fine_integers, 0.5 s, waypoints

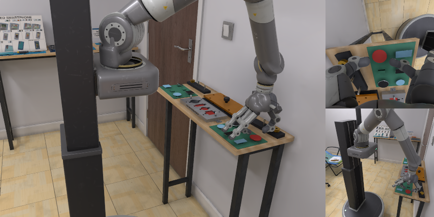R 562 -97 886, 0 0 -100, -100 7 0, 48, tips 0 -37 158, 30 125 157, 0 35 161, -30 124 157. Base. Camera -132 -935 1427, 31 86 -40, 95 -32 3
56232,-9674,88552,-21382,22989,26,4824,0,-3674,15814,3034,12452,15718,0,3480,16051,-3034,12409,15717,0,0,0

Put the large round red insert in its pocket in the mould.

56225,-9574,86511,-21282,23082,27,4887,0,-3685,15807,3034,12379,15732,0,3492,16041,-3034,12333,15790,-2,0,1
